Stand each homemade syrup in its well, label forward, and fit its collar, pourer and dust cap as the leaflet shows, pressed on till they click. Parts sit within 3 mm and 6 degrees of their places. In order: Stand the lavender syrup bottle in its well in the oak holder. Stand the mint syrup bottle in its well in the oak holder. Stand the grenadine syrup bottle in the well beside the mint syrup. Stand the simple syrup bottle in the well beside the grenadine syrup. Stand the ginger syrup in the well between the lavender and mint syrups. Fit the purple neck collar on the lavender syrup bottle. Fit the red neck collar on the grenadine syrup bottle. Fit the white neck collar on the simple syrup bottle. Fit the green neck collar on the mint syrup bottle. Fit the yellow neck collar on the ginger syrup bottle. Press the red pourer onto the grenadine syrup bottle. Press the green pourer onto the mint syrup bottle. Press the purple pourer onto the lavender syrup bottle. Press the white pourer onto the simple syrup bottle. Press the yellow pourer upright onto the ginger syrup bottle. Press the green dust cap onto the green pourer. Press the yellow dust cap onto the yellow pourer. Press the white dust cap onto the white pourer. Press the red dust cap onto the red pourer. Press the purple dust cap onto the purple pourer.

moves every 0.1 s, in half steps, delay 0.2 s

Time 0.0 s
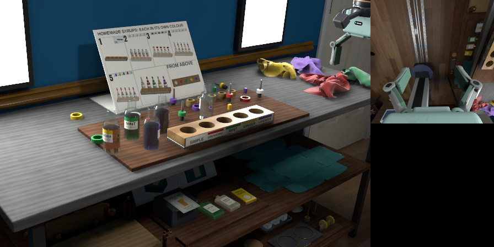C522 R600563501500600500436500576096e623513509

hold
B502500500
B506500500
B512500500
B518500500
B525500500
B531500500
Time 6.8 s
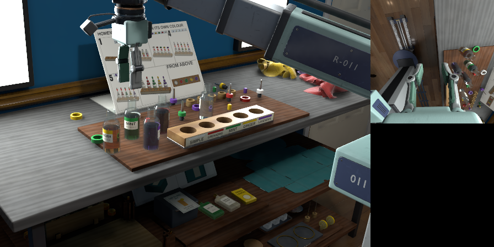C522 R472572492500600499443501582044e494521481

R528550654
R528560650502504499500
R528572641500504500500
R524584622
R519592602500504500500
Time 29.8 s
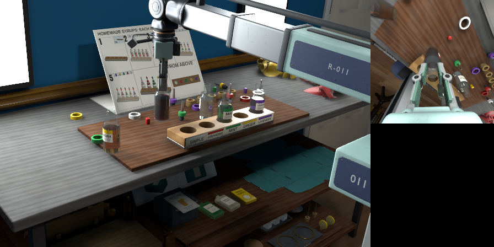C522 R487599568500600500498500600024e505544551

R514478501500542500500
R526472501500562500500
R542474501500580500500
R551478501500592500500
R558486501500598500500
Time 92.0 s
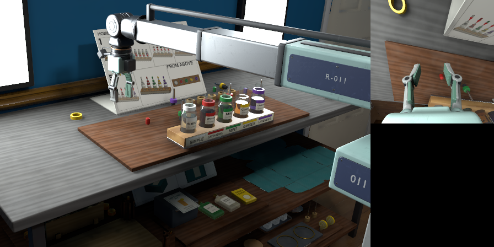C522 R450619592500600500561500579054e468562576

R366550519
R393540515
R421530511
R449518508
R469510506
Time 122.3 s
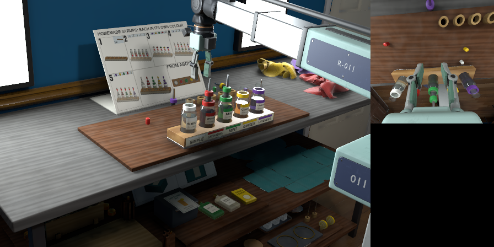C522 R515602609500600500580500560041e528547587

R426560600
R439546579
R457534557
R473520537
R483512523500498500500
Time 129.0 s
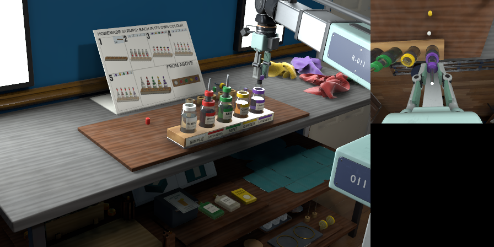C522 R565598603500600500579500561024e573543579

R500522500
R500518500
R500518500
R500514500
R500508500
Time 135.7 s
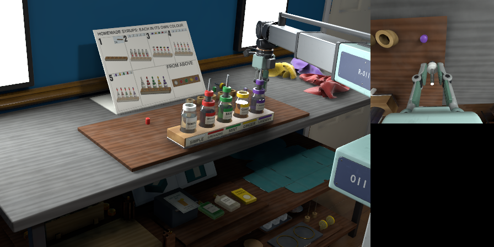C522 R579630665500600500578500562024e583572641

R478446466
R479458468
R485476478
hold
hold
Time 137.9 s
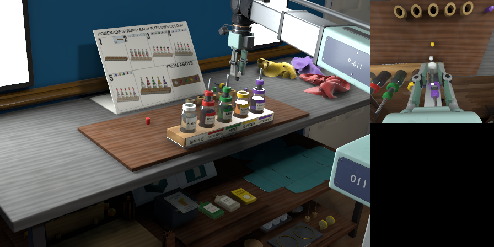C522 R547600619500600500578499562024e556545596

R417454375
R417456375
R416460373
R414466374
R413474372
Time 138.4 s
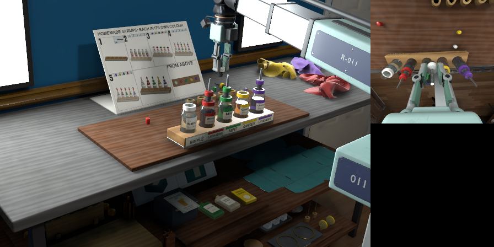C522 R530590594500600500578499562024e542536572

R414486374
R422506384
R433526400
R453538430
R472542459
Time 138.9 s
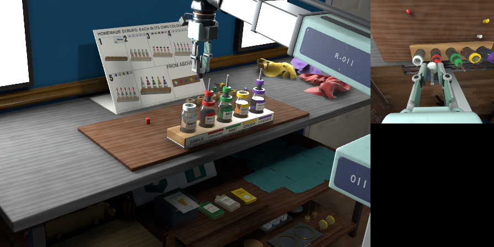C522 R513586568501600500578499562024e528533549

R486534480
R495526491
hold
R499508498
hold
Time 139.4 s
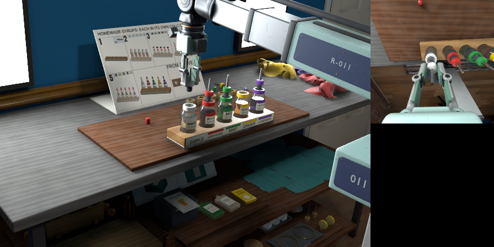C522 R507593559500600500578500562024e523539541

hold
hold
R504508491
R506516483
R506522483
R503524489
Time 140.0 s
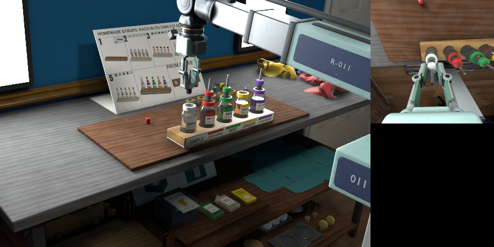C522 R507594559500600500578500562024e523540540

R501526497
R500528500
R500528500
R500526500
R500524500
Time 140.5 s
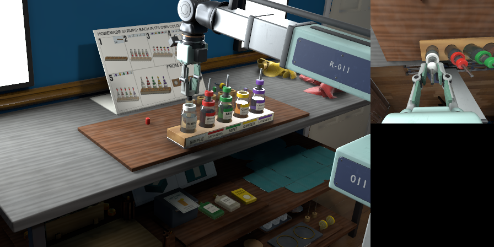C522 R507599556500600500578500562024e524544538

R500520500
hold
hold
R500508500
R500502500
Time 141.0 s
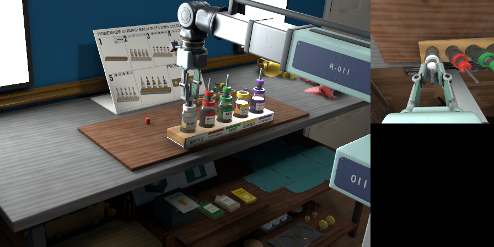C522 R507602556500600500578500562024e524547538

R500498500
R502494499
hold
hold
hold
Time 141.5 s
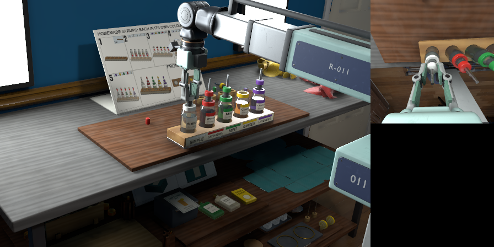C522 R507602556500600500578500562024e524547538

R500496500
hold
hold
hold
R500502500
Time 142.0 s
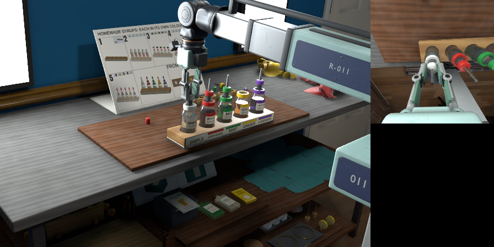C522 R508601556500600500578500562024e525546538

R500504500500500500517
hold
R500502500
hold
R500498500
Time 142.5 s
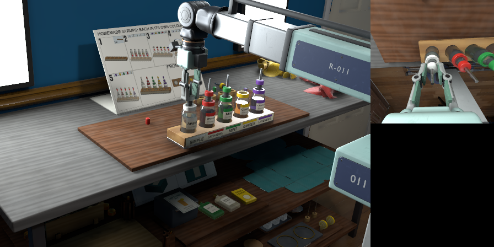C522 R508602556500600500578500562029e524547538

R500486500
R500466500
R501442502501500502500
R501424506501500502495
R508414526
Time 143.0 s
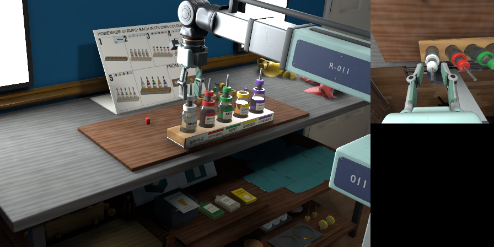C522 R508600556500600500578500562042e524545538

R514414552504500502500
R526436593
R538464626505500504500
R543494648505500504500
R546516656505500504500
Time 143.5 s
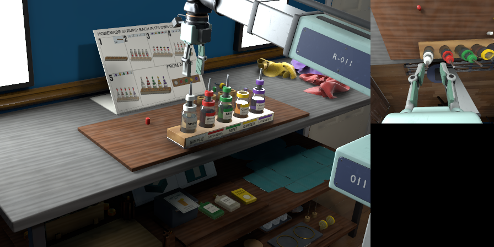C522 R510584563499600502578500562037e526532544

R547532658506500503500
R545540659506500503500
R547548658506500503500
R546552656506502503500
R545556654506502503500
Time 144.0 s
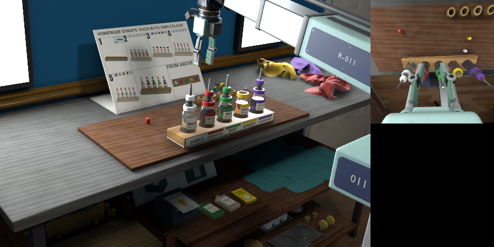C522 R518586594496600505578501562036e534533571

R545558652506500503500
R545560652506500503500
R545562652506500503500
R544564653506500503500
R543566651506500503500
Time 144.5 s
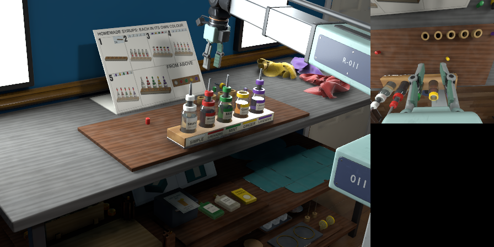C522 R528598625493599508578500562036e542543598

R542566649507500505500
R544566650
R544566650505500504500
R543564648505500504500
R542564642506500503500
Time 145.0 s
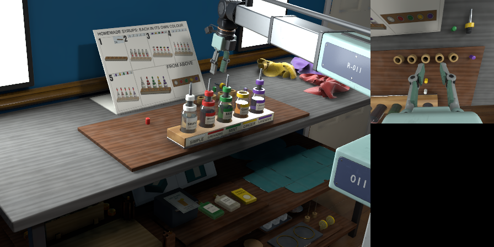C522 R536611656490599512578500562037e550555626

R539558632506500503500
R531548607
R524536578504500502500
R515522551
R511512531
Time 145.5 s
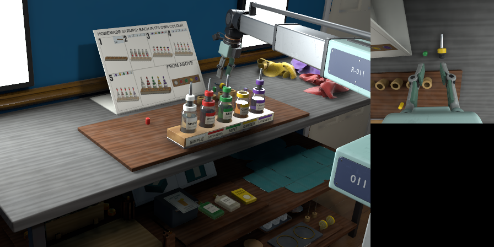C522 R545623684488598515578500562036e558566652

R505508518
hold
hold
R500500500
hold
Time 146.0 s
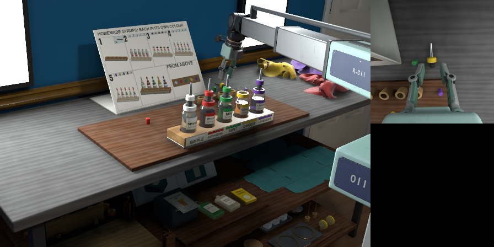C522 R547627691487598516578500562036e560569658

hold
R497508502
R493520504
R491532505
R492540507
R494540506
R496536505
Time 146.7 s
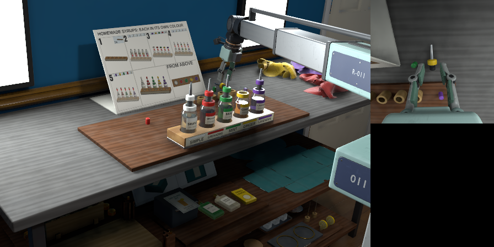C522 R546630692487598516578500562036e559572659

R496526505
R498518504
hold
hold
R500502500
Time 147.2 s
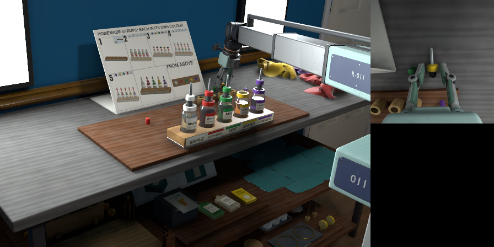C522 R545636693487598516578500562037e558577660

R500502500500500500464
hold
hold
hold
hold
hold
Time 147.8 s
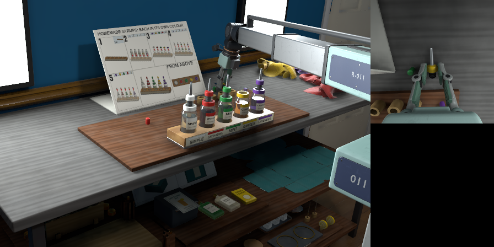C522 R545636693487598516578500562025e558578660

R502496499
R502488499
R504474495
R505456493
R507448492
R507446492
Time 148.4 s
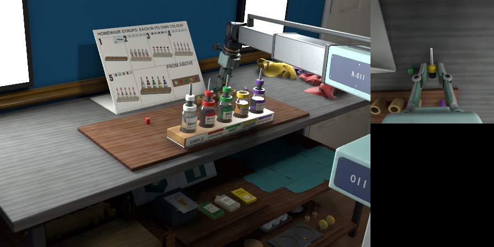C522 R545635693487598516578500562024e558577660

R505458493
R504474495
hold
hold
hold
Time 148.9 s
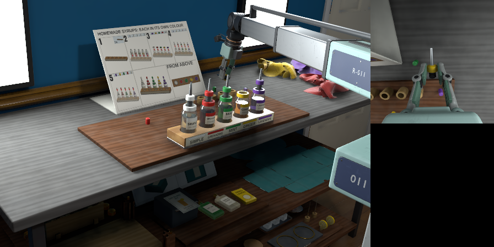C522 R546626691487598516578500562024e560569658

hold
R500490493503498501500
R505480481504494502500
R514476448504486502500
R525480414504480502500
R532492383504474502500
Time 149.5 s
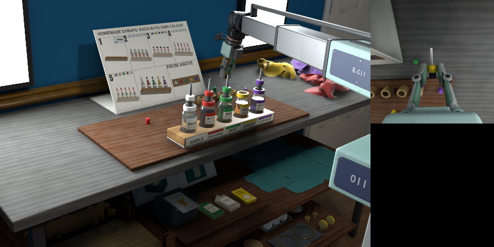C522 R546624690487598517578500563024e560567656

R538504365504470502500
R542514356504468502500
R543522353501468502500
R539524363501470502500
R536528378498474501500
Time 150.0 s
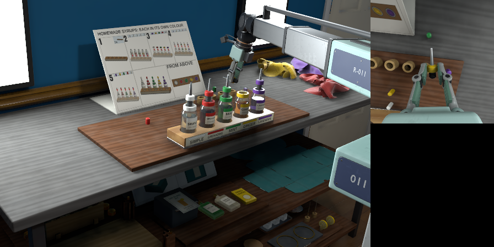C522 R553623668482597517566499575024e569566634

R528528408498480501500
R519526436498486501500
R510522465498490501500
R505520481
R502522492497496499500
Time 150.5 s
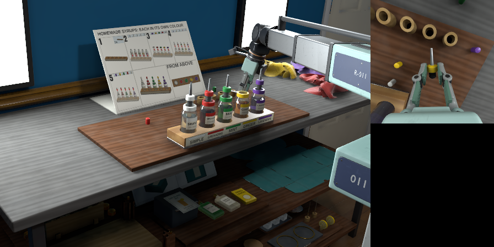C522 R560628645478597514552499586024e577571613

R501524495
R499520498
R500516500
R500508500
hold
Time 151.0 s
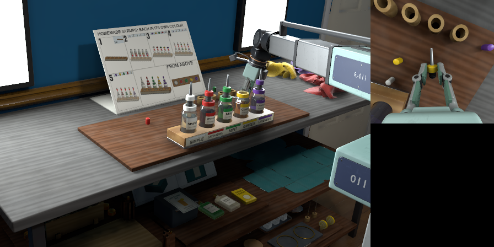C522 R560632643478597512549500587024e578575612

hold
R500500500502500499515
hold
hold
hold
hold
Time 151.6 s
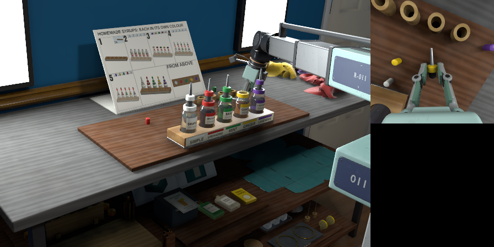C522 R560633643478597512549500587024e578576611

hold
hold
hold
hold
hold
R500498500
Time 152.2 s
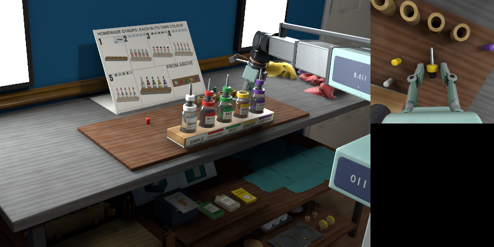C522 R560633643479597513549500587040e578576611

R500486500501500502500
R500474500
R502466499497498490500
R502466499490496478500
R500468500479496464500
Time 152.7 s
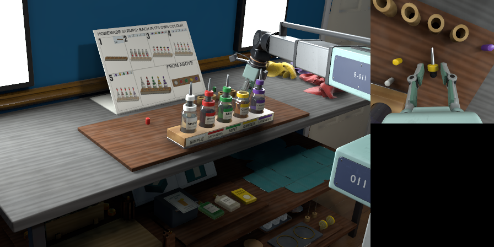C522 R560632643478597513549500587040e578574611

R500468500473496453500
R495470503469498446500
R490476506467500443500
R484484509469502446500
R484492509476504454500
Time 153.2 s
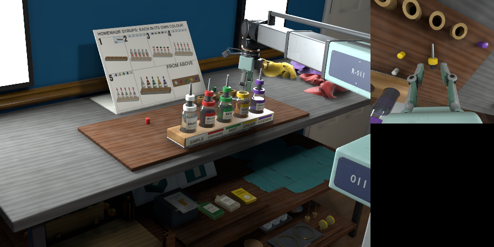C522 R560625642501600500547500588040e566567619

R486500508482504464500
R491502505487504473500
R495502503490502483500
hold
hold
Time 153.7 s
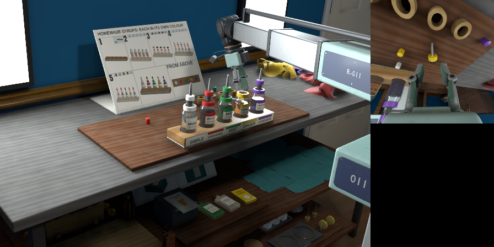C522 R558623644531594483548500588040e548568630

hold
hold
R501516502498498497500
R500530504496496493500
R500542504496496493500
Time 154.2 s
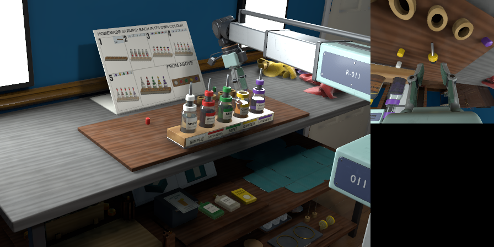C522 R557623644534592481549500587040e546569632

R499544503
R500540500
R500534500
R500526500
R500516500
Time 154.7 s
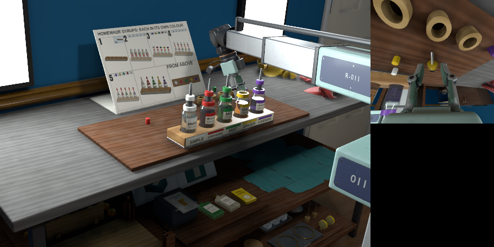C522 R557631645538590480547500588040e544577633

hold
R500504500
R500502500500500500461
hold
hold
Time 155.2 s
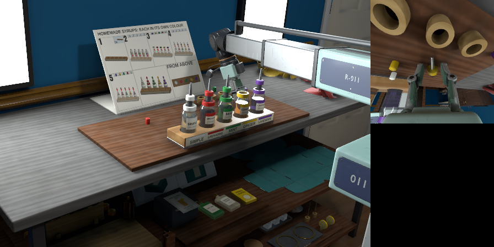C522 R557634645538590480547500588040e544580633

hold
R500498500
R500490500
R500478500
R500458500
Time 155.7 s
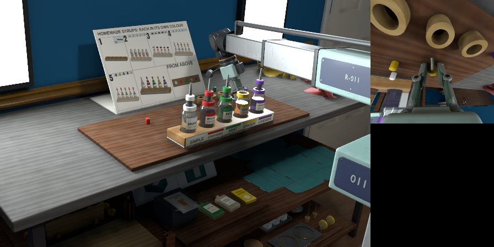C522 R557634645538590480547500588025e544580633

R500444500
R500444500
R502456499
R500472500
hold
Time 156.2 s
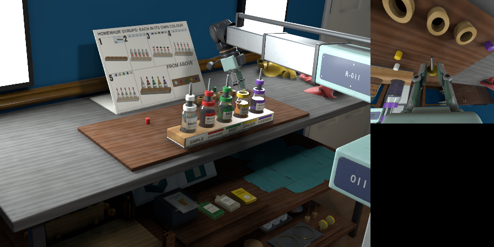C522 R557625645538590480547500588025e544573633

hold
hold
hold
R501490497502498508500
R498478492506494519500
R496458477516490539500
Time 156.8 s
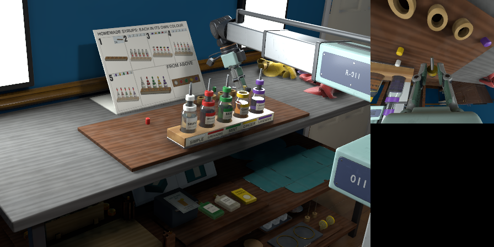C522 R557623645538590480547500588025e544570633

R493442456522486559500
R489430437530484573500
R487426422534486580500
R487426413540488581500
R486428407541492580500
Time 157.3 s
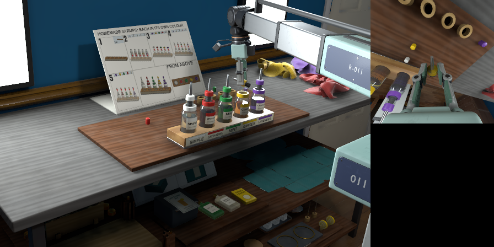C522 R556613638507600494539503592025e557558620

R486428404543496579500
R486432404543500575500
R488434403542504573500
R489436400540510569500
R491442397536514567500
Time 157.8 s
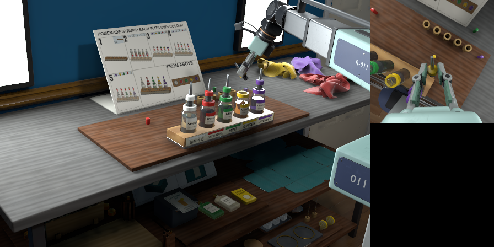C522 R553599619455587521535496594025e582551586

R490450395534518563500
R493470400527520556500
R494490409519522549500
R497512435509520536500
R498524460503516526500
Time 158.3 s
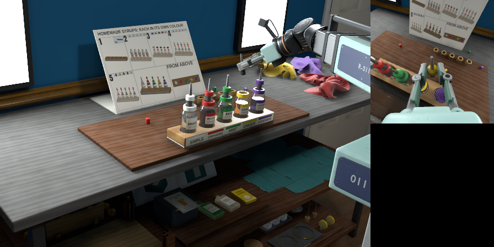C522 R551589598427552545548492588025e596558552

R498526480500510516500
R499522491499506510500
hold
hold
R500502500
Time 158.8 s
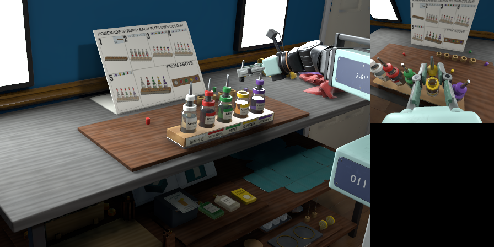C522 R551593591424539553556498583024e598568537

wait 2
R508508493500498500500
R515514489500496500500
R515522489
R509524495
R503528498
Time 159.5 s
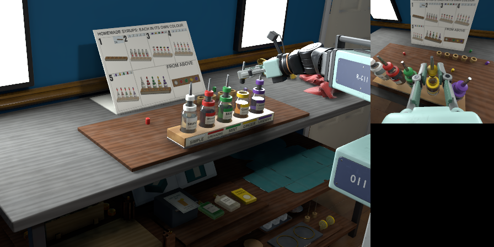C522 R552595591424539552556499583024e599569537

R500528500
R500528500
R500526500499500498500
R500524500
R500520500
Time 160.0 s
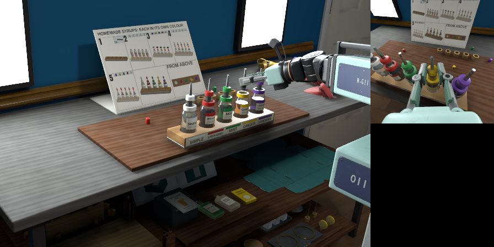C522 R553600590423539551555499583024e600574536

R500516500
hold
R500508500
R500502500
R500498500
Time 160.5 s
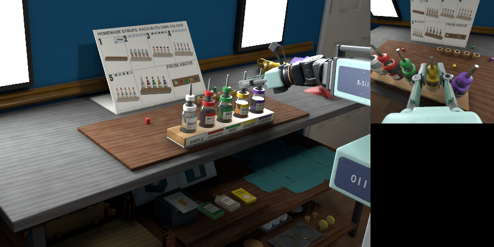C522 R553602590423538552555499583024e600576536

R500496500
R500494500
hold
hold
hold
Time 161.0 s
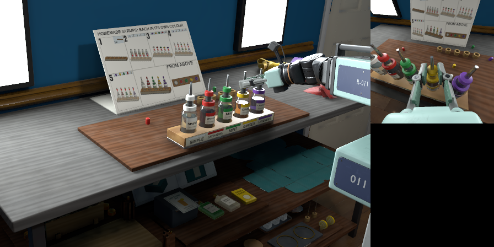C522 R553602590424539551555499583024e600575536

hold
R500502500
R500504500501500502517
R500506500
hold
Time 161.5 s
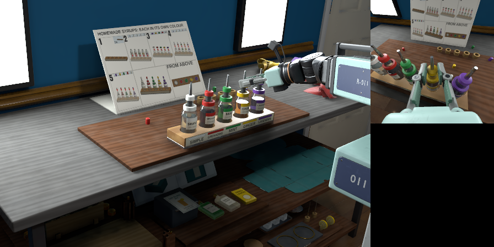C522 R553601590424540551555499583024e600574537

hold
R500498500
R500486500
R500470500503500501500
R500448500505500501500
